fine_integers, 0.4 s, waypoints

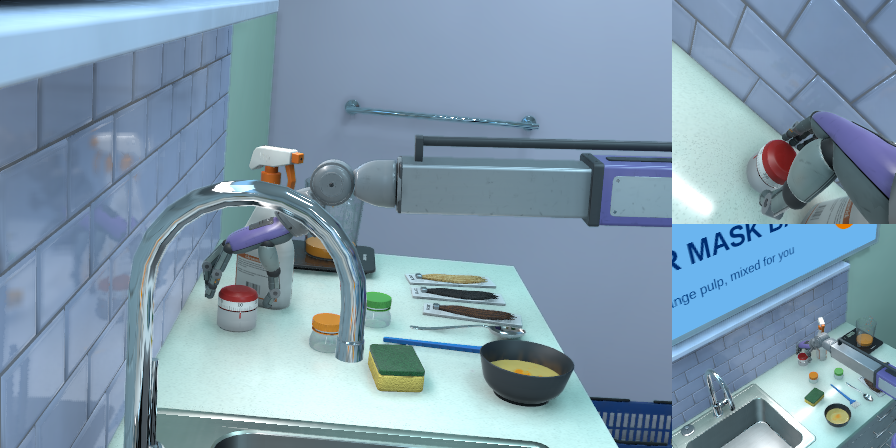R 842 368 962, 9 5 -99, 87 48 11, 76, tips 15 2 122, 21 93 122, 4 93 122, -12 94 120, -27 93 102. Camera 158 1519 1436, 40 -88 -25, -90 -44 9
84158,36754,96158,15730,26563,1456,7598,1465,216,12190,2121,9284,12190,426,9345,12244,-1232,9353,11968,-2746,9344,10250

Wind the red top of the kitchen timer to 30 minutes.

84543,36905,96146,15734,26561,1453,6367,1441,644,12195,2118,8080,12281,428,8651,12245,-1229,8752,11972,-2853,9016,10370
